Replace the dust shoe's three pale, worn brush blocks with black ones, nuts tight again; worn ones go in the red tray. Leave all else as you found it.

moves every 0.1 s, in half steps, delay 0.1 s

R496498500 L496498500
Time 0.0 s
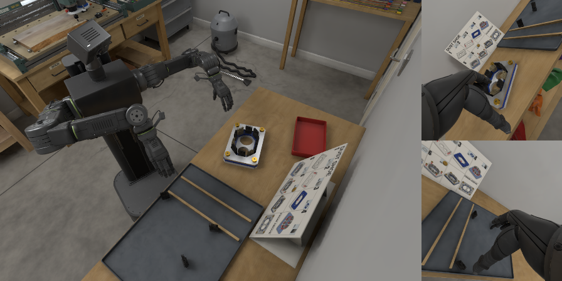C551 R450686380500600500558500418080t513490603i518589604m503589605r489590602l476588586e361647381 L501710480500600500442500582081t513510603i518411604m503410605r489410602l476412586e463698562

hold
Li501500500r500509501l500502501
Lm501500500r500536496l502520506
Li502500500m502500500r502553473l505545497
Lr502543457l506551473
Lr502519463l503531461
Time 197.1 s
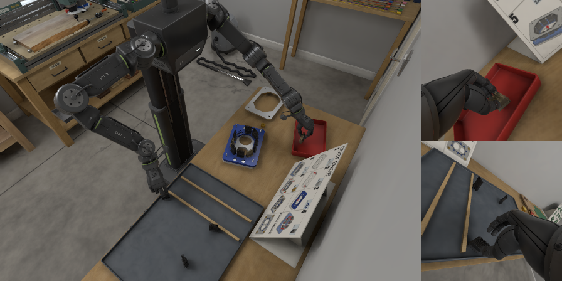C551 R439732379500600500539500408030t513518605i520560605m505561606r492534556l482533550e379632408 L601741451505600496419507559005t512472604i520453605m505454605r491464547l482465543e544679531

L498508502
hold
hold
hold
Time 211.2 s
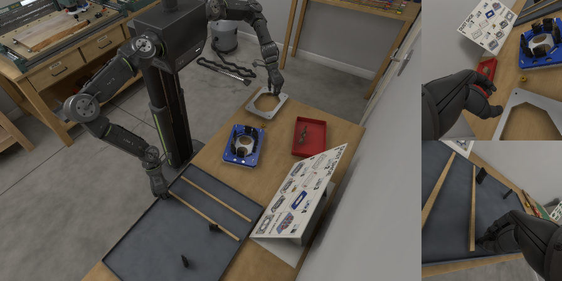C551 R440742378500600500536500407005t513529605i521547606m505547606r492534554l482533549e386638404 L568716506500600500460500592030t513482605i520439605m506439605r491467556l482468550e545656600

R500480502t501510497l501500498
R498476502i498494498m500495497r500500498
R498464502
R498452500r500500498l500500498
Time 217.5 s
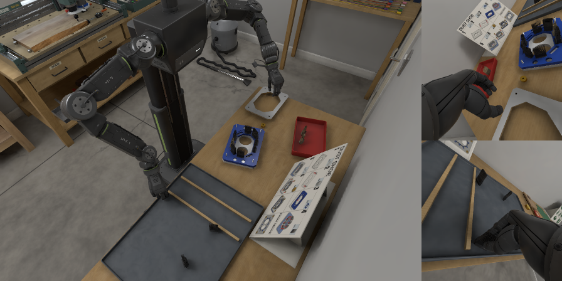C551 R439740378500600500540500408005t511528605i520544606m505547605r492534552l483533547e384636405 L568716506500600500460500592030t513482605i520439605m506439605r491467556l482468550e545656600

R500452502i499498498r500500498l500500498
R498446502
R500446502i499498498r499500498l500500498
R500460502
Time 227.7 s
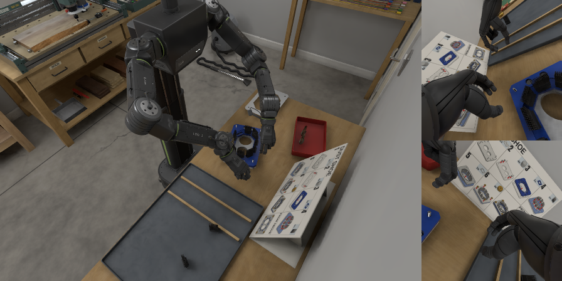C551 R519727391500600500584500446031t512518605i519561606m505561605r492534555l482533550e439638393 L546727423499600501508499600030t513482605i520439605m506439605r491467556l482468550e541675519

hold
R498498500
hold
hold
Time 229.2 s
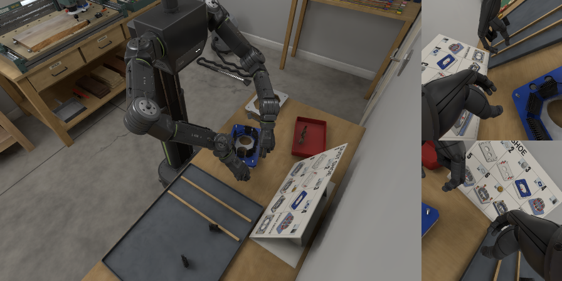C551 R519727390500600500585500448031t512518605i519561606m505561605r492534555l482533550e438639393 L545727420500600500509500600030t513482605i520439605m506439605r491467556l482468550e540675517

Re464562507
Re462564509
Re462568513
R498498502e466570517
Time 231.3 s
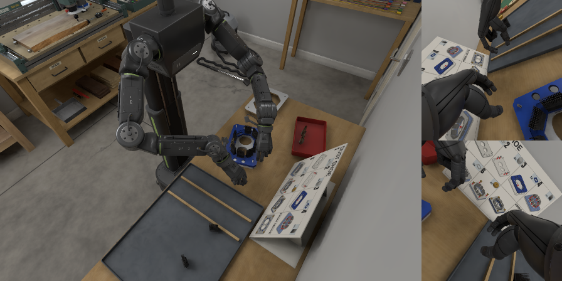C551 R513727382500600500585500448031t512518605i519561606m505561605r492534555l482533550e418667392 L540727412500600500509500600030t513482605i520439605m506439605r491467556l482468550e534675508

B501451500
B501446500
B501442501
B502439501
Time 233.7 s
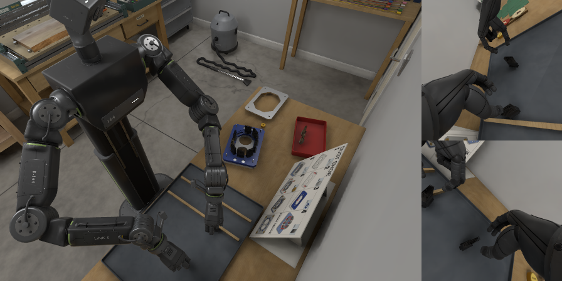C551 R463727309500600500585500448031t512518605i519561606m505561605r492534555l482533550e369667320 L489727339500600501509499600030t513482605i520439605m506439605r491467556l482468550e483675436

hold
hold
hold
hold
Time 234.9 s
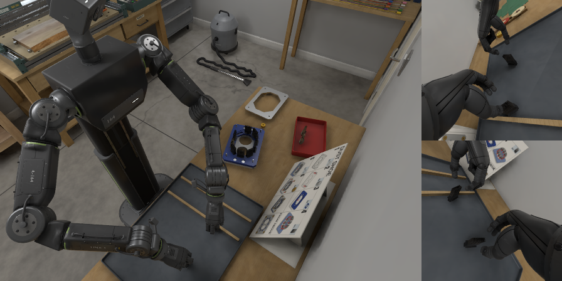C551 R463730311499600500600501494031t512518605i519561606m505561605r492534555l482533550e370662318 L490730341500600500509500600030t513482605i520439605m506439605r491467556l482468550e483676437

R506508508500420496500 L502510512
R506506508500428496500 L502510510
R504504508500442496500 L502508510
R502504508500456498500 L502506508
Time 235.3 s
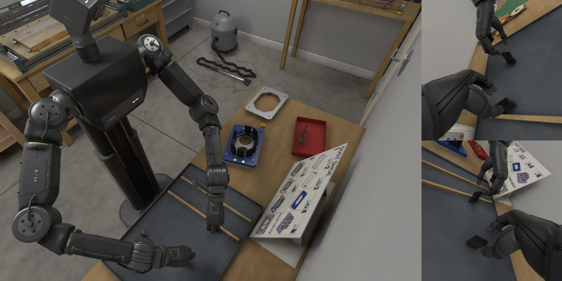C551 R464732311500600500594500533031t512518605i519561606m505561605r492534555l482533550e375663318 L491731342500600500509500600030t513482605i520439605m506439605r491467556l482468550e483676438

hold
hold
hold
R500498504500498500500
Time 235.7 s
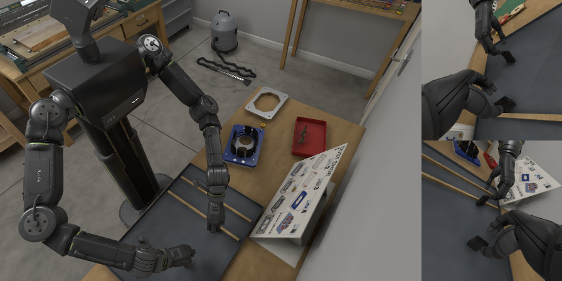C551 R464732312500600500590500543031t512518605i519561606m505561605r492534555l482533550e377664319 L491732342500600500509500600030t513482605i520439605m506439605r491467556l482468550e483677438

hold
hold
hold
R498512502 L498512504498502500500
R498526502 L498526504
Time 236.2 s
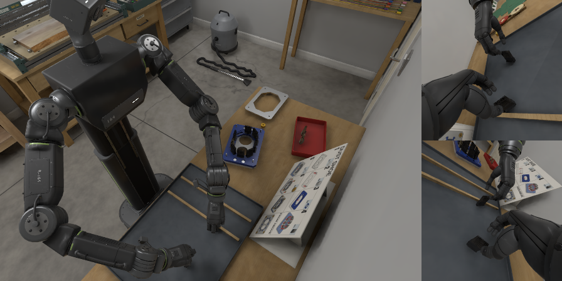C551 R464732312500600500590500544031t512518605i519561606m505561605r492534555l482533550e377664319 L491732342500600500509500600030t513482605i520439605m506439605r491467556l482468550e483677438

R498538502 L500538504
R500542504498500502500 L500542504500502500500
R500542504 L500542502
R500540504t500503500i501497500m500498500 L498540502498502500500t500497500i500502500m500503500
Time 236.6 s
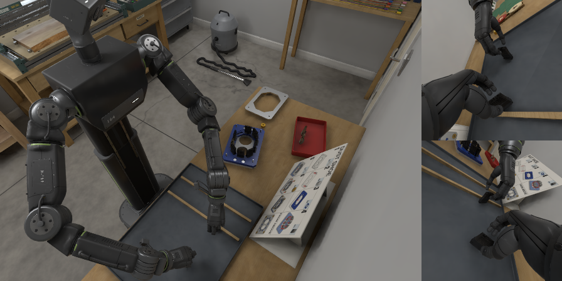C551 R464739312500600500590500544031t512518605i519561606m505561605r492534555l482533550e379667321 L491739342500600500510500599030t513482605i520439605m506439605r491467556l482468550e481678437

R498528504t500506500i501494500m500495500 L500530504t500495500i500505500m500506500
Ri500494500 L498516504498502500500t500495500
R500504502t500505500i500494500m500495500 Lt500495500i500505500m500506500
R500500504500498500500t500504500i500494500m500495500 Lt500496500i500505500m500506500
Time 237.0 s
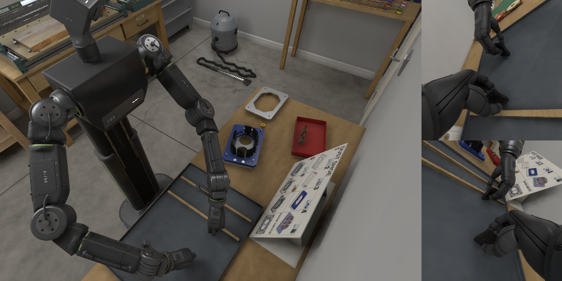C551 R464742312499600500590501544019t513524605i520555606m505555605r492534555l482533550e380669322 L491742342500600499511501599019t513477605i520444605m506445606r491467556l482468550e479679436

Rt500504500i500494500m500495500 Lt499496500i500505500m500506500
Rt500505500i500494500m500495500 Lt499496500i500505500m500506500
Rt500505500i500494500m500495500 Lt500495500i500505500m500506500
Rt500505500i500493500m500495500 Lt500495500i500505500m500506500
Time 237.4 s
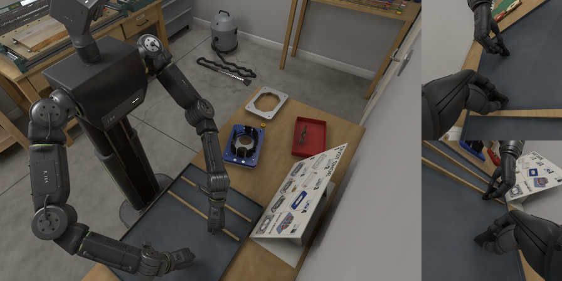C551 R464742312499600500590501544007t513528605i520548606m505549605r492534555l482533550e380669322 L491743342500600499511501599008t512472605i520451605m506452606r491467556l482468550e479679436

Rt500501500i499498499m500495500 Lt500500499i500505500m500501499
Rt501506498i499496498m500499499 Li500506500
R498492502t501511496i498496498m500498498r500500498l500501498 L500494504t501493498i499502499m499505498r500500499
R500486502t501512496i499495498l501500498 L500486504t501487497i499502498m499507498r500500498l500499499
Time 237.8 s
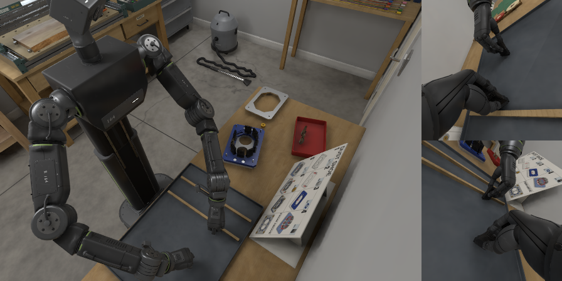C551 R464742312499600500590501544006t512529605i520546606m505548605r492534555l482533549e380669322 L491742342500600499511501599007t512473604i520455606m506453606r491467556l482468550e479679436

R500478502i499494498m500496498r500500497l501500498 L500480504t502486497r500500497l501500498
R500474504m499495498l500500498 L498474504t501488497i499503498l501499498
R498462504r500500498l500500498 L498462504t501490497i499505498m500507496r500500498l501499498
R498452502e492472484 L498450504t500490497r500500498l501500498
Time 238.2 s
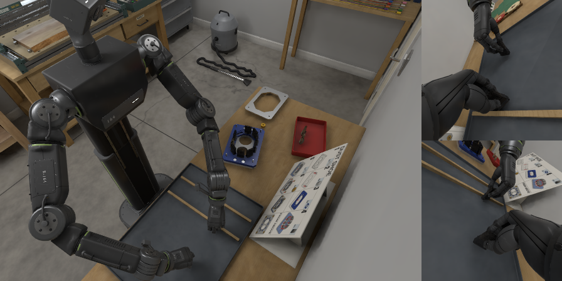C551 R464739312499600500590501544005t512530604i521546606m505548605r492534552l482533546e379668321 L491739342500600499511501599005t513471605i520452605m506454606r491467553l482467547e481679437

R498444502t502510497m500495498r500500498l500500498e490470484 L500444502r500500498l500500498
R500446504 L498446504
R498460504r500500498l500501498 L498458502m499507497r500500498l500500498
hold
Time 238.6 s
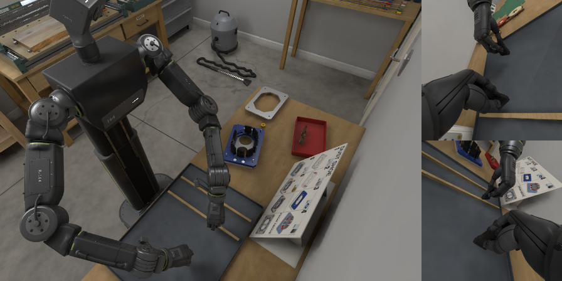C551 R464731312499600500590501544005t512530605i521546606m505548605r492534550l482533544e377663318 L491731342500600499511501599005t513471605i520453605m506454606r492467550l482467545e483677439

Rr499501498 Lr500499498l500499498
L500496504
hold
hold
Lr500499499l500499499
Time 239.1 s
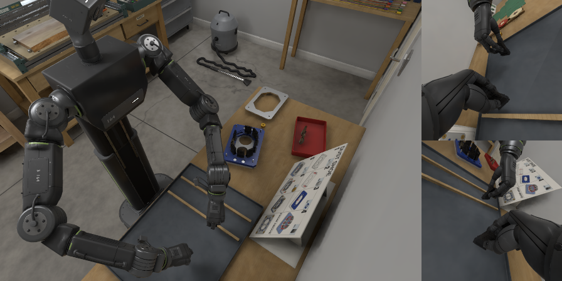C551 R464730312499600500590501544005t512530605i521546606m505548605r491535548l482534544e377663318 L491730342500600499511501599005t513471605i520453605m506454606r492465548l482465543e484676439

hold
L498498504
hold
Lr500499499
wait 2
L502480520
L509462538
L517440570500498498500
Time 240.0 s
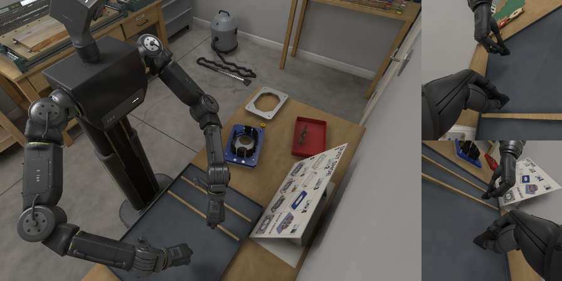C551 R464730312499600500590501544005t512530605i521546606m505548605r491535548l482534544e377663318 L491729343500600499511501599005t513471605i520453605m506454606r492464547l482465542e485676441

R500496504 L526432600500494498500
L535444631500488498500e552494629
L541464655500482498500e545494651
L545484669502478498500
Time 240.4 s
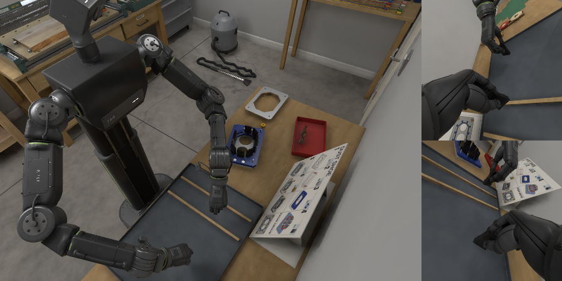C551 R464730312499600500590501544005t512530605i521546606m505548605r491535548l482534544e377663318 L495720358501600499508501600005t513471605i520453605m506454606r492464547l482465542e493676459

L545494675502476498500
L545498677502476498500
L547500677502474498500
L545500677502474498500
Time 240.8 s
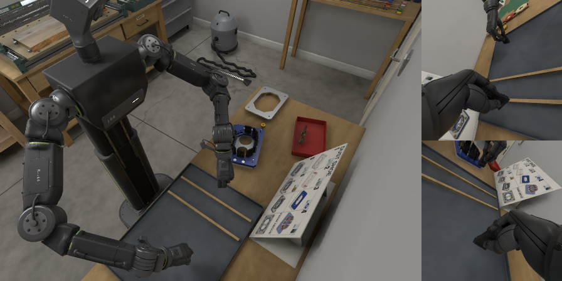C551 R464730312499600500590501544005t512530605i521546606m505548605r491535548l482534544e377663318 L502719384503600499495501600005t513471605i520453605m506454606r492464547l482465542e495674486

L547500675502474498500
L547500675502474496500
L547500675502476496500
L545500675502476496500
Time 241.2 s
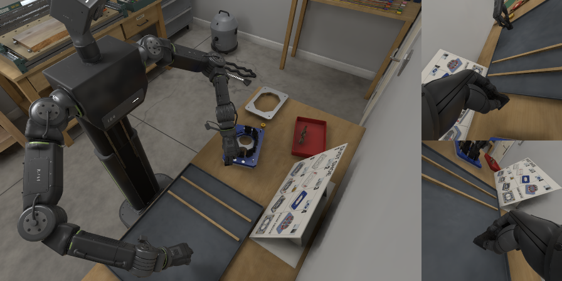C551 R464730312499600500590501544005t512530605i521546606m505548605r491535548l482534544e377663318 L510719411505600500481501598005t513471605i520453605m506454606r492464547l482465542e491664510

L545500675502474498500
L545500675502474498500
L545500671502476498500
L543508663502480496500
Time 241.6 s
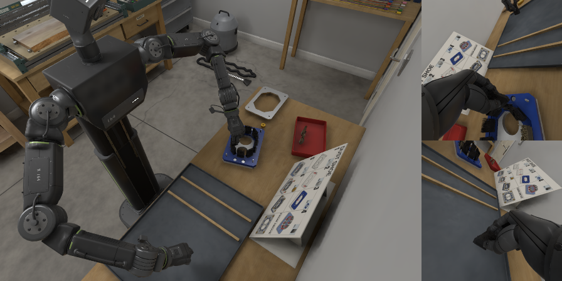C551 R464730312499600500590501544005t512530605i521546606m505548605r491535548l482534544e377663318 L517719438506600501468501595005t513471605i520453605m506454606r492464547l482465542e485646527

L541518651502484498500
L532524625502488498500t499489497i499504499
L526526596
L515520560
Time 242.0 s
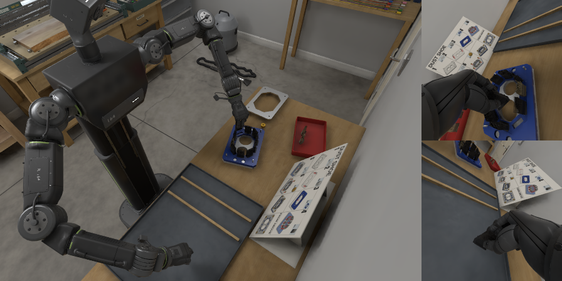C551 R464730312499600500590501544005t512530605i521546606m505548605r491535548l482534544e377663318 L523722460507600502460501592005t513471605i520453605m506454606r492464547l482465542e481633532

hold
hold
hold
hold
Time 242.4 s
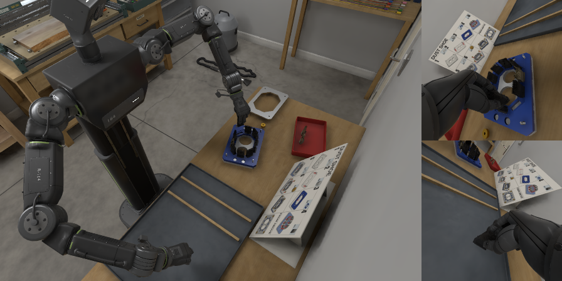C551 R465730312499600500590501544005t512530605i521546606m505548605r491535548l482534544e377663318 L525724466507600502459501591005t512471605i520453605m506454606r492464547l482465542e481632532

hold
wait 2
L496498498
L496498496
hold
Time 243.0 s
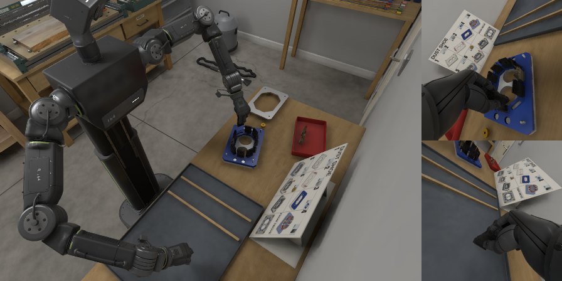C551 R465730312499600500590501544005t512530605i521546606m505548605r491535548l482534544e377663318 L525724465508600503459501591005t512471605i520453605m506454606r492464547l482465542e481632532

hold
hold
hold
L496506496504496504500
L496516492506492508500
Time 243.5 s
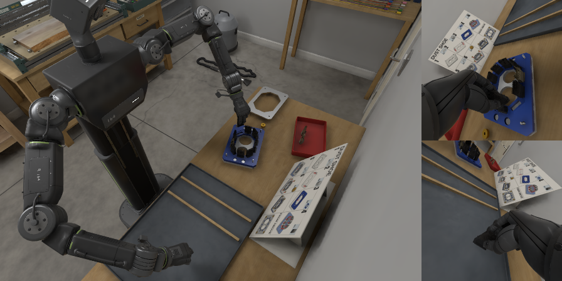C551 R465730312499600500590501544005t512530605i521546606m505548605r491535548l482534544e377663318 L525724465507600503459500591005t512471605i520453605m506454606r492464547l482465542e481632532

L496532492506492508500
L496546494
L496554498
Rt503510497i498493497m500495497r500501499l500501499 L498554500
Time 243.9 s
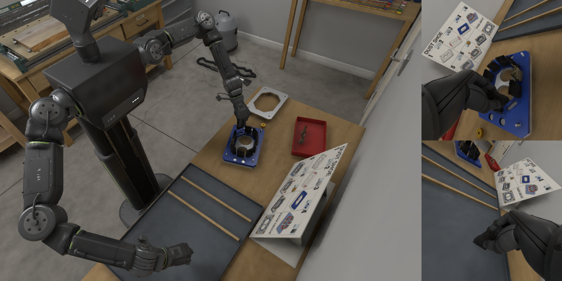C551 R465730312499600500590501544005t512530605i521546606m505548605r491535548l482534544e377663318 L524731464503600506456496590005t512471605i520453605m506454606r492464547l482465542e482638531

L498540500
hold
hold
hold
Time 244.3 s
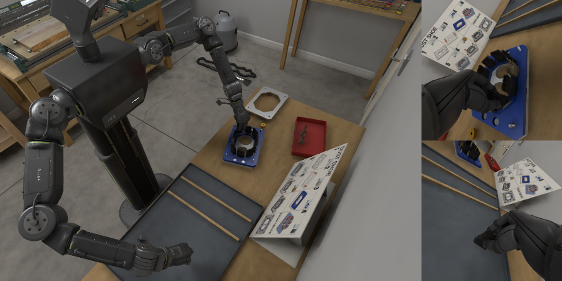C551 R465730312499600500590501544005t513529605i521546606m506547604r491535547l482535543e377663318 L524736464503600506456496590005t512471605i520453605m506454606r492464547l482465542e483642530

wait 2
L496500500498502498500t501489496m499506497
L494502502496504496500
L494506502
L496508502
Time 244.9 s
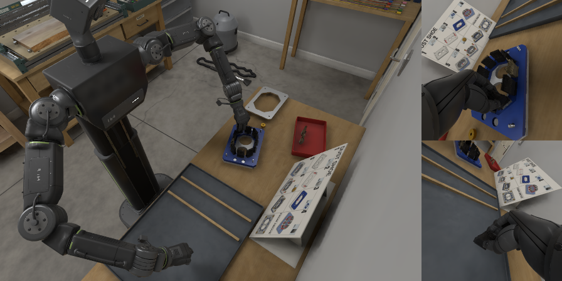C551 R465730312499600500590501544005t513529605i521546606m506547604r491535547l482535543e377663318 L524736464504600505457498590005t513471605i520453605m506454606r492464547l482465542e482642530

L496512500
L498512500
L498512500
L498510500
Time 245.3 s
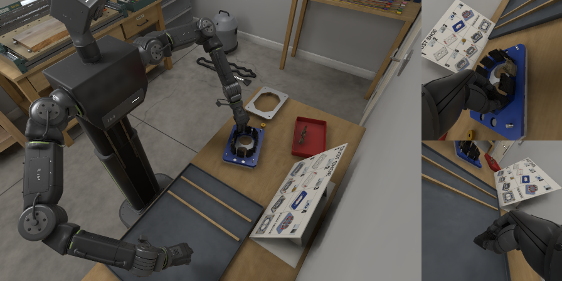C551 R465730312499600500590501544005t513529605i521546606m506547604r491535547l482535543e377663318 L524738464505600504457499590005t513471605i520453605m506454606r492464547l482465542e482644530

hold
hold
hold
Rt501510497i498494498m499496499r500501500 L496500500
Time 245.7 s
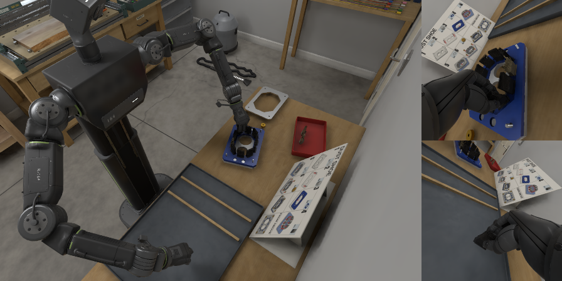C551 R464730312499600500590501544005t513529605i521546606m506547604r491535547l482535543e377663318 L524738464505600504457499590005t512471605i520454605m506454606r492464547l482465542e482644529

L496494500
L496488500
L496484500
L496484500
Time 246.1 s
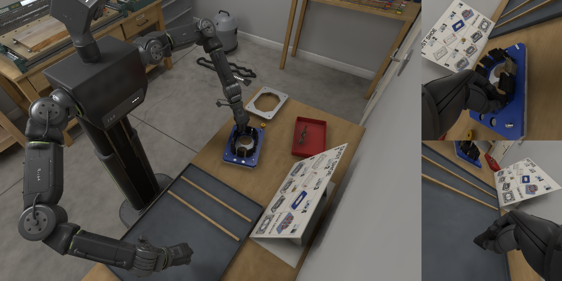C551 R465730312499600500590501544005t513529605i520547606m505548605r492536547l482535543e377663318 L524738464505600504457499590005t512471605i520453605m506454606r492464547l482465542e482643530

hold
hold
hold
hold
